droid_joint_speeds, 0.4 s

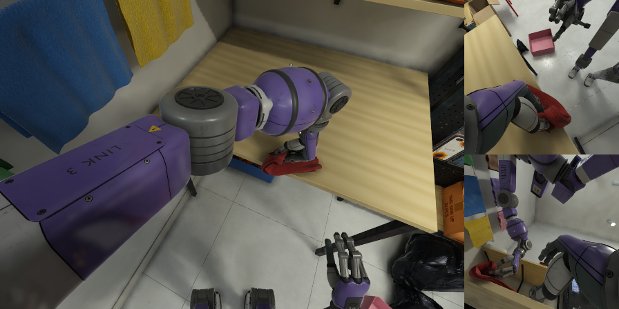R joints -14 13 -5 69 14 95 -1, 221 -247 809, 100 0 0, 0 0 100, 57, tips 15 11 124, 24 83 125, 6 83 125, -10 40 66. L joints 91 -23 -96 37 78 -81 -51, 449 -143 835, 19 60 -78, 36 70 62, 0, tips 15 -34 126, 22 -51 126, 3 -48 126, -13 -47 122. Torso joints 461. Base. Head 0 58. Camera 141 0 1333, 53 0 -85, 0 -100 0

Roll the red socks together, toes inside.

[0.00, 0.00, 0.00, 0.01, 0.00, 0.00, 0.00, 0.40, 0.000, 0.000, 0.000, 0.000, 0.000, 0.000, 0.000, 0.000, 0.000, 0.000, 0.000, 0.000, -0.07, -0.01, 0.15, -0.02, -0.20, -0.07, -0.01, 1.00, 0.000, 0.000, 0.000, 0.000, 0.000, 0.000, 0.000, 0.000, 0.000, 0.000, 0.000, 0.000, -0.001, 0.000, 0.000, 0.000, 0.00, 0.00]
